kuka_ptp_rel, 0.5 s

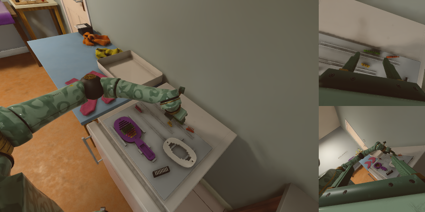R joints 21 56 20 128 -70 70 -29, 384 -196 335, 31 95 -5, 87 -30 -39, 110. L joints 90 32 -83 79 -151 93 34, 657 246 62, 46 11 -88, 22 -97 0, 68. Torso joints 276. Camera 300 -51 613, 42 53 -74, 84 -54 10

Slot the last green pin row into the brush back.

L: PTP_REL {A1 -2.27, A2 -1.86, A3 0.38, A4 -4.76, A5 0.03, A6 -3.66, A7 -0.47}
